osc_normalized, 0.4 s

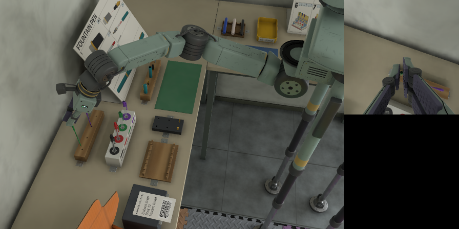R 833 437 975, 45 27 -85, 52 -85 0, 5. Camera 273 958 1865, 24 -58 -78, -93 -38 0

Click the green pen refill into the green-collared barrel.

[-0.128, -0.154, 0.483, 0.005, -0.010, 0.001, 1.00]
